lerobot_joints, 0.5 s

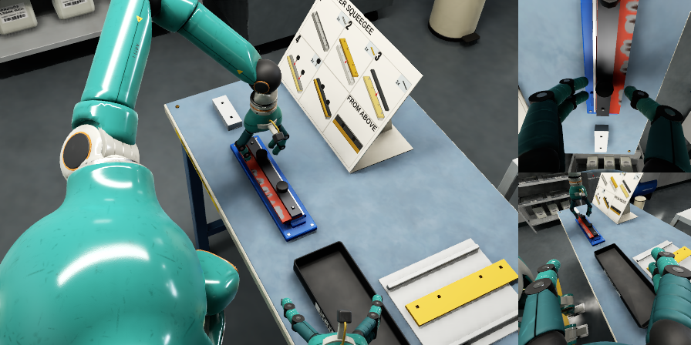R joints 30 32 -3 143 76 -82 80, 335 -46 243, 24 86 -45, 96 -26 2, 126, tips 0 -75 146, 12 74 147, -12 74 147. L joints -43 122 24 110 -74 51 -144, 336 456 77, -1 1 -100, -98 -21 1, 51, tips 0 37 146, 12 -31 146, -12 -31 146. Torso joints 472. Base. Camera 114 -440 1120, 15 62 -77, 97 -23 1
{"right_j1.pos": 29.8, "right_j2.pos": 31.5, "right_j3.pos": -3.0, "right_j4.pos": 143.1, "right_j5.pos": 76.4, "right_j6.pos": -82.0, "right_j7.pos": 80.0, "right_grip.pos": 100, "right_thumb_x.pos": 0.0, "right_thumb_y.pos": -74.9, "right_thumb_z.pos": 145.6, "right_index_x.pos": 11.5, "right_index_y.pos": 73.6, "right_index_z.pos": 146.7, "right_middle_x.pos": -11.5, "right_middle_y.pos": 73.6, "right_middle_z.pos": 146.7, "left_j1.pos": -43.5, "left_j2.pos": 122.5, "left_j3.pos": 24.4, "left_j4.pos": 110.4, "left_j5.pos": -74.2, "left_j6.pos": 50.9, "left_j7.pos": -144.1, "left_grip.pos": 41, "left_thumb_x.pos": 0.0, "left_thumb_y.pos": 37.4, "left_thumb_z.pos": 145.5, "left_index_x.pos": 11.5, "left_index_y.pos": -31.1, "left_index_z.pos": 146.4, "left_middle_x.pos": -11.5, "left_middle_y.pos": -31.1, "left_middle_z.pos": 146.4, "t1.pos": 471.8, "forward.pos": 0.0, "left.pos": 0.0, "turn_left.pos": 0.0}

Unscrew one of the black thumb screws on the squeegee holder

{"right_j1.pos": 29.7, "right_j2.pos": 31.5, "right_j3.pos": -3.0, "right_j4.pos": 143.1, "right_j5.pos": 76.4, "right_j6.pos": -82.0, "right_j7.pos": 80.0, "right_grip.pos": 100, "right_thumb_x.pos": 0.0, "right_thumb_y.pos": -74.9, "right_thumb_z.pos": 145.6, "right_index_x.pos": 11.5, "right_index_y.pos": 73.6, "right_index_z.pos": 146.8, "right_middle_x.pos": -11.5, "right_middle_y.pos": 73.6, "right_middle_z.pos": 146.8, "left_j1.pos": -45.9, "left_j2.pos": 123.2, "left_j3.pos": 25.2, "left_j4.pos": 110.0, "left_j5.pos": -74.2, "left_j6.pos": 49.1, "left_j7.pos": -164.3, "left_grip.pos": 39, "left_thumb_x.pos": 0.0, "left_thumb_y.pos": 34.4, "left_thumb_z.pos": 145.4, "left_index_x.pos": 11.5, "left_index_y.pos": -32.5, "left_index_z.pos": 146.9, "left_middle_x.pos": -11.5, "left_middle_y.pos": -32.5, "left_middle_z.pos": 146.9, "t1.pos": 471.8, "forward.pos": 0.0, "left.pos": 0.0, "turn_left.pos": 0.0}
